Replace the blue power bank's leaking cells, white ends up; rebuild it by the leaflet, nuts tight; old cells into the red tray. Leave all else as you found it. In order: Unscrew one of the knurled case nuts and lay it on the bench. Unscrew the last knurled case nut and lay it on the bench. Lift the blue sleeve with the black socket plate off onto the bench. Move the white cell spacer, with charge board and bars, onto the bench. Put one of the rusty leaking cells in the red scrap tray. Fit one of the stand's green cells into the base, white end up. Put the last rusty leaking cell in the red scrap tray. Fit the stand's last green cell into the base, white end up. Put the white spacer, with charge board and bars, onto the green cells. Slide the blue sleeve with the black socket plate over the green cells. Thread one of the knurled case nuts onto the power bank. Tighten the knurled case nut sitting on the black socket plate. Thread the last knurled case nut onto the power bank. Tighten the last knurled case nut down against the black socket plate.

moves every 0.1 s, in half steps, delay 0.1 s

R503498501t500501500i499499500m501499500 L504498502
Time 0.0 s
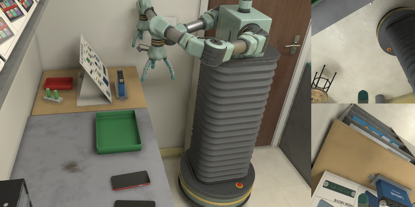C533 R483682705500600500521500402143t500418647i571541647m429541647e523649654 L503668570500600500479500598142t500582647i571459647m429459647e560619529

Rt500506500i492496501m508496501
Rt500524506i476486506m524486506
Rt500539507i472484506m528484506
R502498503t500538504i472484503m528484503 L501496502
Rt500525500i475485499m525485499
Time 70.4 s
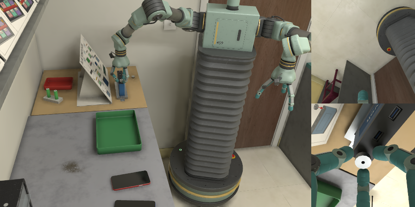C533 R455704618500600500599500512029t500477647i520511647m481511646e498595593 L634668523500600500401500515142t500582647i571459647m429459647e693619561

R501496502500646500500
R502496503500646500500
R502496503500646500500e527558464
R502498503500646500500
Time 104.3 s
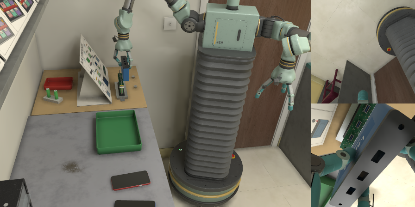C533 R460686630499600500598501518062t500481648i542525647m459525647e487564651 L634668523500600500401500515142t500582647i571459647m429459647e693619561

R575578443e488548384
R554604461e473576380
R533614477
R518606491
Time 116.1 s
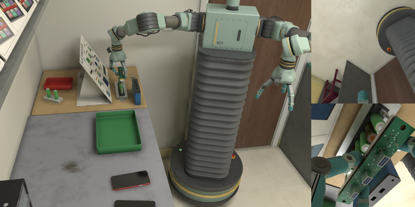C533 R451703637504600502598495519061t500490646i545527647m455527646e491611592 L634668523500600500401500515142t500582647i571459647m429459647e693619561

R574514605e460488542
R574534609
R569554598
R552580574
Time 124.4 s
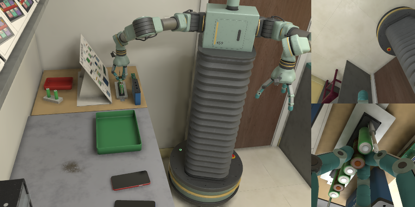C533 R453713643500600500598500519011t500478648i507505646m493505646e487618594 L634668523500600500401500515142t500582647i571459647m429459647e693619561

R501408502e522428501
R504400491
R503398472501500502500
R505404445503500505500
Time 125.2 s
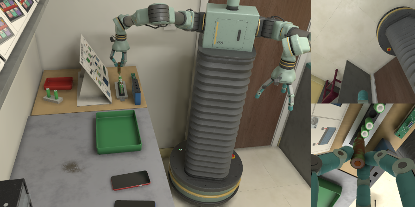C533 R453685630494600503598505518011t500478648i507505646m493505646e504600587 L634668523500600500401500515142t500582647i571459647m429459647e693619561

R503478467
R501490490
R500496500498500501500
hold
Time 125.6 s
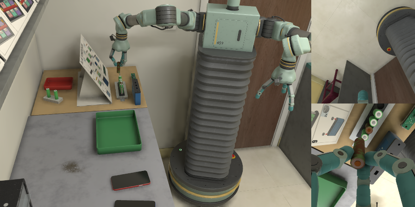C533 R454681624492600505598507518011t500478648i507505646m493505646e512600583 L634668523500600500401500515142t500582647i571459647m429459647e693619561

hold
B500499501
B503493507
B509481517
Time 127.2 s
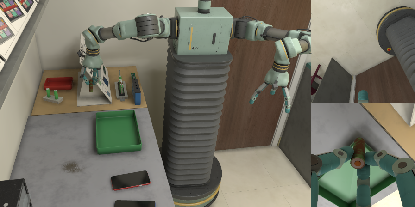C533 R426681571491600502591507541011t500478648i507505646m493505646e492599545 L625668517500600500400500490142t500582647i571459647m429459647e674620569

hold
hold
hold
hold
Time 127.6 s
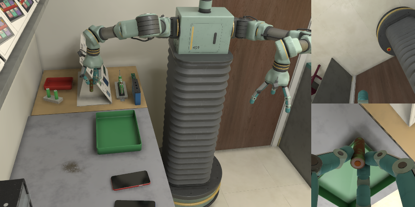C533 R425681571491600502591507541011t500478648i507505646m493505646e492600545 L625668517500600500400500490142t500582647i571459647m429459647e673619568

hold
hold
hold
hold
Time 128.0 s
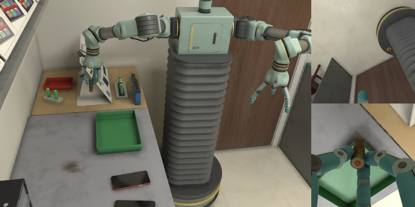C533 R425681571491600502591507541011t500478648i507505646m493505646e492600545 L625668517500600500400500490142t500582647i571459647m429459647e673619568

hold
R476504492502508499500
R452510483506514498500
R417518481512522497500
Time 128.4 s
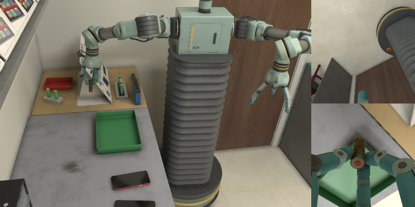C533 R424682570491600503592507540011t500478648i507505646m493505646e491600545 L625668517500600500400500490142t500582647i571459647m429459647e673619568

R394524482519524497500
R379528492527526497500
R376528505532522499500
R381528533529520501500
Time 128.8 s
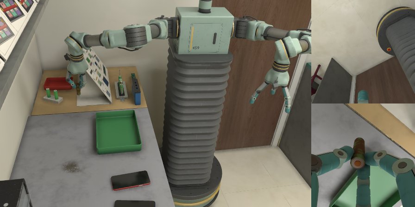C533 R407686568495599516596501527011t500478648i507505646m493505646e479611545 L625668517500600500400500490142t500582647i571459647m429459647e673619568

R393526559522520501500
R407524585510518501500
R420520602501518502500
R433520616493516504500
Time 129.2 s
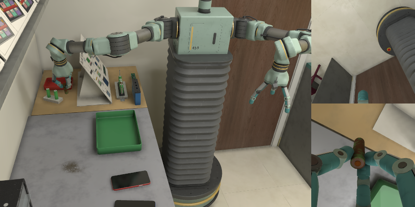C533 R389691577498596528599497516011t500478648i507505646m493505646e461623552 L625668517500600500400500490142t500582647i571459647m429459647e673619568

R441520620489514505500
R449520625486514504500
R453518627483514503500
R458518628482514502500
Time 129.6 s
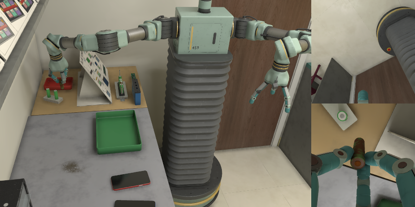C533 R379695596499597522600500508011t500478648i507505646m493505646e447624563 L625668517500600500400500490142t500582647i571459647m429459647e673619568

R459518630479514501500
R461520629479514501500
R461522629479514501500
R462526626482512502500
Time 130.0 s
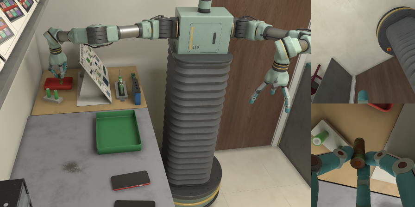C533 R372699617500599512600500500011t500478648i507505646m493505646e434623578 L625668517500600500400500490142t500582647i571459647m429459647e673619568

R464530620482512502500
R470534599484510501500
R479536575488508500500
R490526544
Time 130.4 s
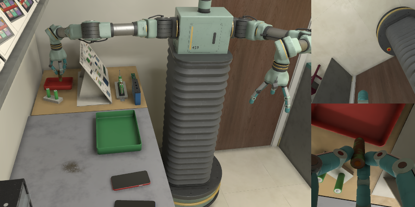C533 R366704635500600502600500493011t500478648i507505646m493505646e424626597 L625668517500600500400500490142t500582647i571459647m429459647e673620568

hold
hold
R502496503
hold
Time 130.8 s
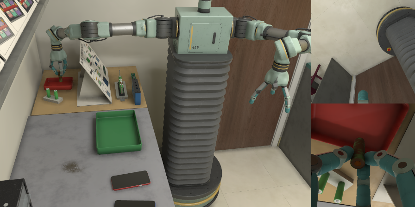C533 R365707639500600500600500492011t500478648i507505646m493505646e422628604 L625668517500600500400500490142t500582647i571459647m429459647e673620568

hold
hold
hold
hold
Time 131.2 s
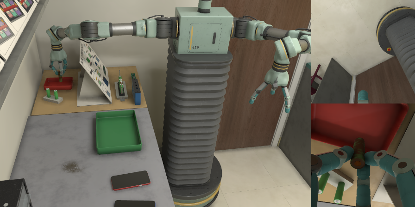C533 R365707639500600500600500492011t500478648i507505646m493505646e422628604 L625668517500600500400500490142t500582647i571459647m429459647e673620568

hold
R501514497502500503500
R500532493505500504500
R500544493505500504500
R501546497
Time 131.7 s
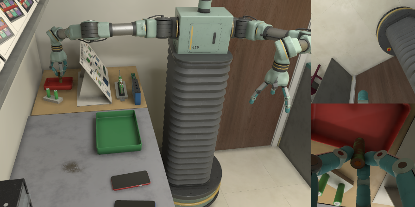C533 R365709638499600501600501492011t500478648i507505646m493505646e422628603 L625668517500600500400500490142t500582647i571459647m429459647e673620568

R501538502
R502526503
R502514503
hold
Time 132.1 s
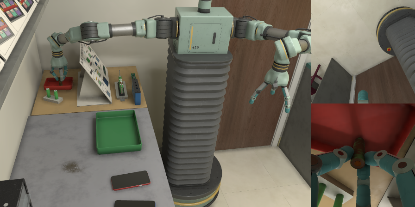C533 R365716638498600503600502492011t500478648i507505646m493505646e422630605 L625668517500600500400500490142t500582647i571459647m429459647e673620568

hold
hold
hold
hold
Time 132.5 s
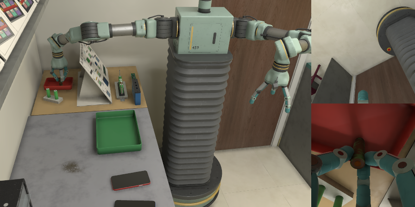C533 R365717638498600503600502492011t500478648i507505646m493505646e422630605 L625668517500600500400500490142t500582647i571459647m429459647e673620568

Rt500496499i503502500m497502500
hold
hold
Rt500496499i503502500m497502500
Rt500495499i502501500m497501500
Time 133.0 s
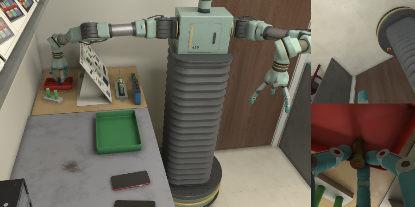C533 R365717638498600503600502492017t500474647i510507646m491506646e422630605 L625668517500600500400500490142t500582647i571459647m429459647e673620568

Rt500494500i501500501m498501501
Rt500494500i501499501m499500501
hold
Rt500498500
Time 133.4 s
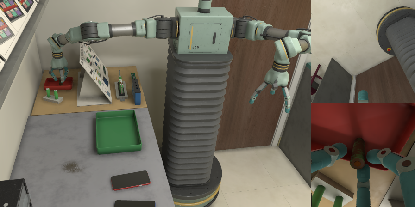C533 R365717638498600503600502492025t500467646i512507647m488507646e422630605 L625668517500600500400500490142t500582647i571459647m429459647e673620568

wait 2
R501474502
R503450501
R504428495
R505422485496498498500
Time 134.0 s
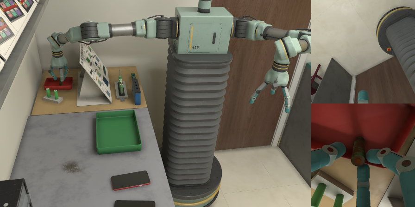C533 R364715638498600503600502492025t500466646i512507647m488507646e422629604 L625668517500600500400500490142t500582647i571459647m429459647e673620568

R507434451495490496500
R510456418495484496500
R511478391496478498500
R514496380499476498500
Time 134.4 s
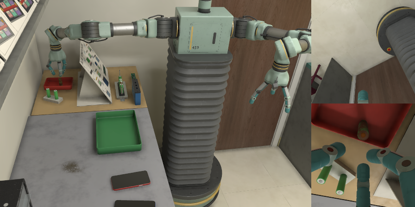C533 R365704631499600501600501496025t500466646i512507647m488507646e424626598 L625668517500600500400500490142t500582647i571459647m429459647e673620568

R514508380499476498500
R514518384500478500500
R513528409500482500500
R509534435500488500500
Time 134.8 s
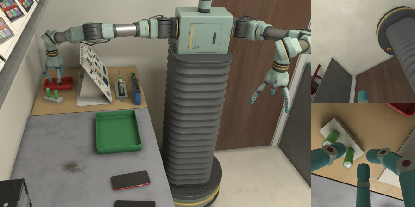C533 R367705611500600500600500509025t500466646i512507647m488507646e429624587 L625668517500600500400500490142t500582647i571459647m429459647e673620568

R506526465
hold
hold
hold
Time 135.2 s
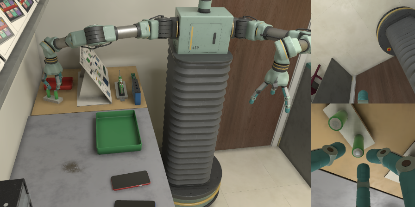C533 R368710603500600501599500514025t500466646i512507647m488507646e431626583 L625668517500600500400500490142t500582647i571459647m429459647e673619568

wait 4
R501496502
hold
hold
hold
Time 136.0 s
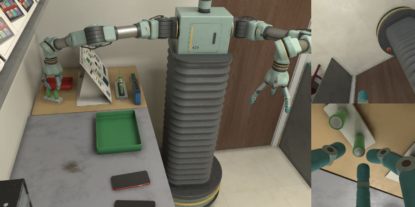C533 R368710602500600500599500514025t500466646i512507647m488507646e431627583 L625668517500600500400500490142t500582647i571459647m429459647e673620568

R505510504498498501500
R507524503
R506536506
R504536502
R502524503
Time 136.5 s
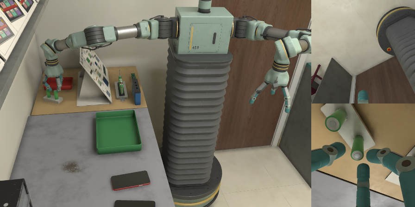C533 R368713602500600500599500515025t500466646i512507647m488507646e431628584 L625668517500600500400500490142t500582647i571459647m429459647e673620568

hold
hold
hold
Rt500505501i495497499m504497499
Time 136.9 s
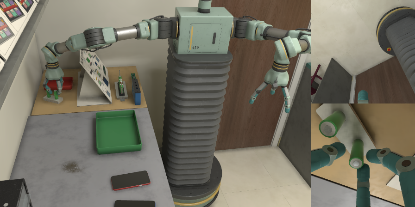C533 R368717603500600500599500515025t500466646i512507647m488507646e430630584 L625668517500600500400500490142t500582647i571459647m429459647e673620568

Rt500503502
Rt500503502i495497498
Rt500505501i495497498m504497499
Rt500507499m504498498
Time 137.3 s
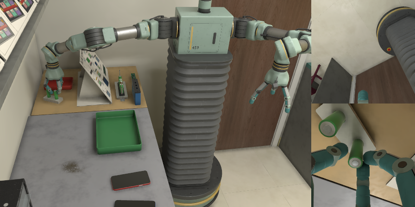C533 R368717603500600500599500515017t500469648i507504646m492504646e430630584 L625668517500600500400500490142t500582647i571459647m429459647e673620568

Rt500508499
Rt500508499
Rt500508499
Rt500509498i496498498m504497499
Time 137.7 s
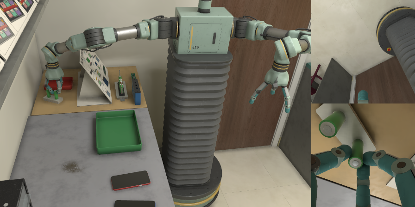C533 R368717603500600500599500515012t500475649i506504646m493504645e430630584 L625668517500600500400500490142t500582647i571459647m429459647e673620568

Rt500511496i494496496
Rt500512495i494495496m504496498
Rt500512495i495494496m505494496
Rt500513495i495493496m505493496
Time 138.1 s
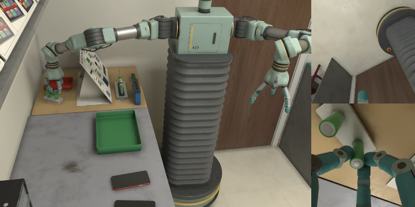C533 R368717603500600500599500515011t500477648i506505646m493506646e430630584 L625668517500600500400500490142t500582647i571459647m429459647e673620568

hold
R503492501
R503482501
R503466501
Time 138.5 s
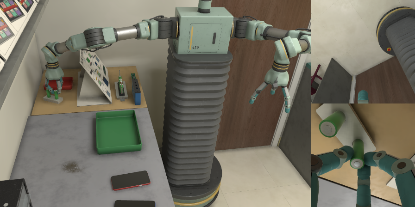C533 R368716602500600500599500515011t500478648i506505646m493505646e430630584 L625668517500600500400500490142t500582647i571459647m429459647e673620568

R503446501
R514430489502498496500
R529418467505496490500
R546416442509494485500
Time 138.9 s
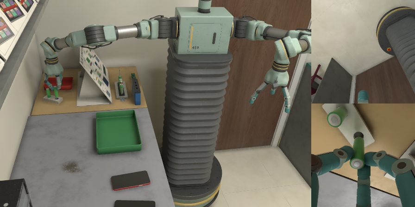C533 R369708601501600500599499516011t500478648i506505646m493505646e431626582 L625668517500600500400500490142t500582647i571459647m429459647e673620568

R560418422510492479500
R568424412513490475500
R572430407512488474500
R575434410513488475500
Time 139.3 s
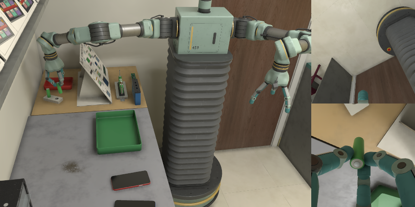C533 R379696589512599507597487520011t500478648i506505646m493505646e438619574 L625668517500600500400500490142t500582647i571459647m429459647e673620568

R579436412511488476500
R587438417509488480500
R596440423505488485500
R607450437498488497500
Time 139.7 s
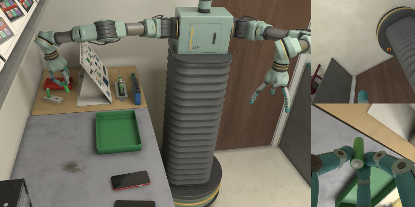C533 R392686574523596514593474525011t500478648i506505646m493505646e445614567 L625668517500600500400500490142t500582647i571459647m429459647e673619568

R618460458494488509500
R626472482488486519500
R630480503487484527500
R620488521488482529500
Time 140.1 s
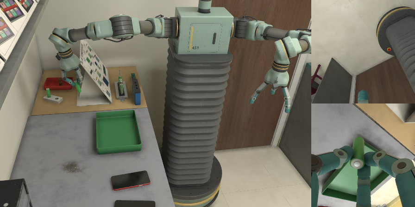C533 R410680567517598512592480533011t500478648i506505646m493505646e464605554 L625668517500600500400500490142t500582647i571459647m429459647e673619568

R600494531491482527500
R570498532496486519500
R537500521
R515500512
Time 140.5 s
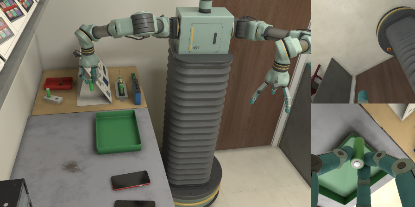C533 R426679570502600507590495543011t500478648i506505646m493505646e486599547 L625668517500600500400500490142t500582647i571459647m429459647e673619568

hold
hold
hold
hold
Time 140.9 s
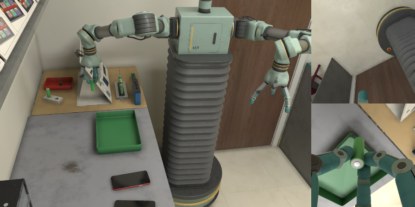C533 R426680571501600507590496543011t500478648i506505646m493505646e489599546 L625668517500600500400500490142t500582647i571459647m429459647e673619568

B497506494
B492518484
R506494506 B486532472
B481543462
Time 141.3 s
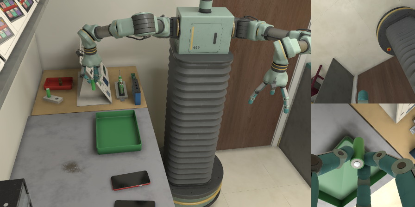C533 R427681577502600508591495541011t500478648i506505646m493505646e490599550 L624668516501600501400501494142t500582647i571459647m429459647e674619567

B477551454
B476556451
B476556451
B478551455
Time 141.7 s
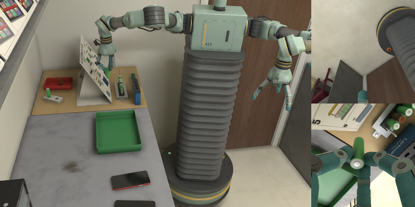C533 R443679608502600507596496528011t500478648i506505646m493505646e499598570 L630667522500600500400500507142t500582647i571459647m429459647e684620565

B482542462
R491502496500500500500 B487530472
B493517484
hold
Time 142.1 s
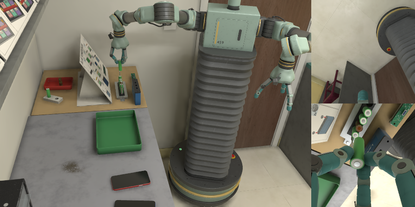C533 R456679627503600507598496518011t500478648i506505646m493505646e507599586 L633668523500600500401500517142t500582647i571459647m429459647e690619560

R492502503
hold
hold
hold
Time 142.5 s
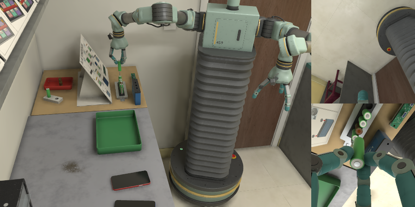C533 R454680628503600507598496518011t500478648i506505646m493505646e508599588 L631668523500600500401500517142t500582647i571459647m429459647e691619560

hold
hold
hold
L498498501
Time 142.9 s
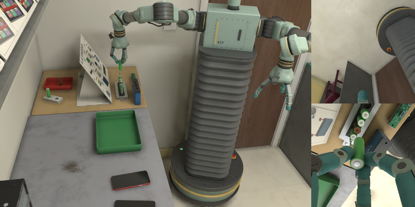C533 R455679628503600507598496518011t500478648i506505646m493505646e508598588 L632668524500600500401500517142t500582647i571459647m429459647e692619560

hold
hold
hold
hold
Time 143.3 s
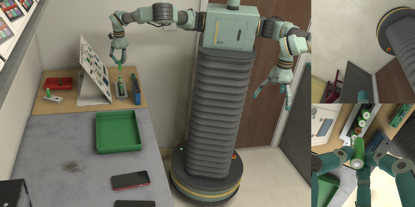C533 R455680628503600507598496518011t500478648i506505646m493505646e508599588 L631668523500600500401500517142t500582647i571459647m429459647e691619560

R501502523497500502500
R497508544495500503500
R494520570490500504500
R492528581490500504500
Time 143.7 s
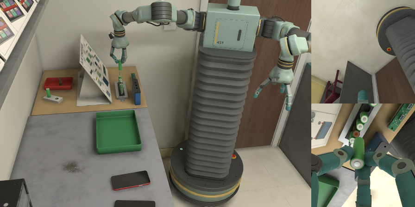C533 R454680632502600505598497518011t500478648i506505646m493505646e506598589 L632668523500600500401500517142t500582647i571459647m429459647e691619560

R492536574490500504500
R494538554
R498526530
R501512513
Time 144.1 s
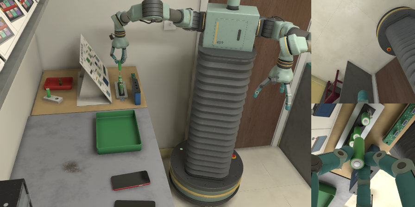C533 R453687642501600500598499518011t500478648i506505646m493505646e497598596 L631668524500600500401500517142t500582647i571459647m429459647e691619560

hold
hold
hold
hold
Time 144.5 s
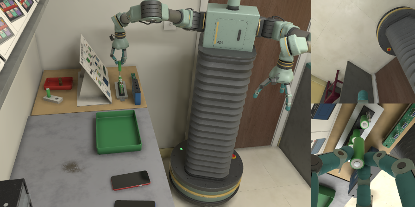C533 R453688643500600500598500518011t500478648i506505646m493505646e495599597 L632668523500600500401500517142t500582647i571459647m429459647e691619560

hold
hold
R502498503
hold
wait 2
